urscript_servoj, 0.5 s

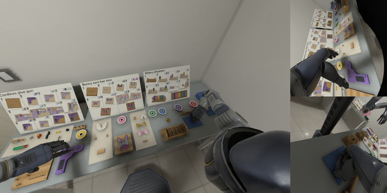R joints 56 62 -71 18 79 -105 -156, 375 -500 0, -2 3 -100, -46 88 4, 5, tips 17 31 106, 18 59 108, 6 44 74, -10 40 66, -22 39 59. L joints 101 23 -50 121 67 -115 -82, 310 353 179, 27 17 -95, -43 90 4, 96, tips 15 12 123, 21 -106 124, 4 -106 125, -13 -107 122, -28 -104 102. Torso joints 626. Base. Camera 109 -21 687, 66 -18 -73, -26 -96 0
servoj([0.9843, 1.0873, -1.2431, 0.3177, 1.3812, -1.8411, -2.7291]) # right
rq_move(242) # right
set_thumb([0.017, 0.031, 0.106]) # right
set_index([0.018, 0.059, 0.108]) # right
set_middle([0.006, 0.044, 0.074]) # right
set_ring([-0.010, 0.040, 0.066]) # right
set_little([-0.022, 0.039, 0.059]) # right
servoj([1.7554, 0.4050, -0.8664, 2.1059, 1.1647, -2.0156, -1.4263]) # left
rq_move(0) # left
set_thumb([0.015, 0.012, 0.123]) # left
set_index([0.021, -0.106, 0.124]) # left
set_middle([0.004, -0.106, 0.125]) # left
set_ring([-0.013, -0.107, 0.122]) # left
set_little([-0.028, -0.104, 0.102]) # left
set_torso([0.626])
set_base([0.000, 0.000, 0.0000])

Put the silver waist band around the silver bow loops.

servoj([1.0237, 1.0915, -1.2370, 0.4020, 1.3778, -1.8740, -2.6809]) # right
rq_move(255) # right
set_thumb([0.018, 0.036, 0.104]) # right
set_index([0.019, 0.054, 0.106]) # right
set_middle([0.006, 0.044, 0.069]) # right
set_ring([-0.010, 0.040, 0.061]) # right
set_little([-0.020, 0.039, 0.056]) # right
servoj([1.7561, 0.4054, -0.8657, 2.1065, 1.1660, -2.0164, -1.4261]) # left
set_base([0.000, 0.000, -0.0001])
